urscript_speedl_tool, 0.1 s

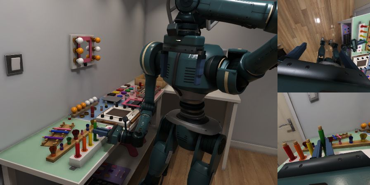R -184 464 916, -98 -9 17, 17 0 99, 13. L 128 119 606, 0 100 0, -70 0 71, 110. Base. Camera 556, 1 27 96, 100 -5 0

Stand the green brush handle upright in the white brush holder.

speedl(in_tool([0.001, 0.007, -0.008, 0.00, 0.00, 0.00]), a=5) # right
rq_move(254) # right
speedl(in_tool([0.000, 0.000, 0.000, 0.00, 0.00, 0.00]), a=5) # left
rq_move(0) # left
set_base([0.000, 0.000, 0.00])
